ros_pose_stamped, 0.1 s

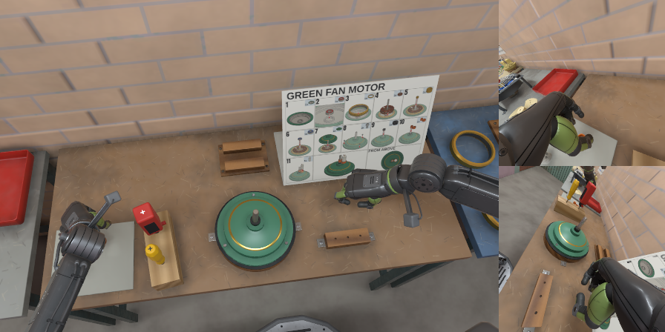R 448 -133 916, -1 0 -100, 35 94 -1, 7, tips 18 31 106, 18 63 108, 7 43 74, -9 40 66, -21 39 60. L 496 510 912, 23 -14 -96, -65 -76 -4, 22, tips 15 -21 124, 15 -72 125, 6 -44 74, -10 -40 66, -22 -39 59. Base. Camera 139 171 1799, 45 -6 -89, -13 -99 0
right_pose: {position: {x: 0.4478, y: -0.1333, z: 0.9155}, orientation: {x: -0.178, y: -0.984, z: 0.002, w: 0.004}}
right_gripper: {position: 0.0071}
right_thumb: {thumb_x: 0.0176, thumb_y: 0.0311, thumb_z: 0.1061}
right_index: {index_x: 0.0180, index_y: 0.0632, index_z: 0.1084}
right_middle: {middle_x: 0.0065, middle_y: 0.0432, middle_z: 0.0738}
right_ring: {ring_x: -0.0095, ring_y: 0.0401, ring_z: 0.0661}
right_little: {little_x: -0.0210, little_y: 0.0388, little_z: 0.0596}
left_pose: {position: {x: 0.4963, y: 0.5095, z: 0.9124}, orientation: {x: 0.928, y: -0.347, z: 0.135, w: 0.027}}
left_gripper: {position: 0.0215}
left_thumb: {thumb_x: 0.0151, thumb_y: -0.0214, thumb_z: 0.1241}
left_index: {index_x: 0.0153, index_y: -0.0723, index_z: 0.1250}
left_middle: {middle_x: 0.0062, middle_y: -0.0436, middle_z: 0.0742}
left_ring: {ring_x: -0.0099, ring_y: -0.0404, ring_z: 0.0661}
left_little: {little_x: -0.0216, little_y: -0.0394, little_z: 0.0592}
base: {forward: 0.0000, left: 0.0000, turn_left: 0.000}

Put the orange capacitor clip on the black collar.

right_pose: {position: {x: 0.4480, y: -0.1336, z: 0.9154}, orientation: {x: -0.178, y: -0.984, z: 0.002, w: 0.004}}
right_gripper: {position: 0.0072}
right_thumb: {thumb_x: 0.0175, thumb_y: 0.0309, thumb_z: 0.1059}
right_index: {index_x: 0.0180, index_y: 0.0638, index_z: 0.1083}
right_middle: {middle_x: 0.0065, middle_y: 0.0435, middle_z: 0.0733}
right_ring: {ring_x: -0.0096, ring_y: 0.0404, ring_z: 0.0654}
right_little: {little_x: -0.0216, little_y: 0.0387, little_z: 0.0592}
left_pose: {position: {x: 0.4696, y: 0.5351, z: 0.8848}, orientation: {x: 0.953, y: -0.273, z: 0.131, w: 0.017}}
left_gripper: {position: 0.0216}
left_thumb: {thumb_x: 0.0155, thumb_y: -0.0218, thumb_z: 0.1242}
left_index: {index_x: 0.0152, index_y: -0.0723, index_z: 0.1250}
left_middle: {middle_x: 0.0066, middle_y: -0.0439, middle_z: 0.0742}
left_ring: {ring_x: -0.0100, ring_y: -0.0407, ring_z: 0.0659}
left_little: {little_x: -0.0210, little_y: -0.0396, little_z: 0.0585}
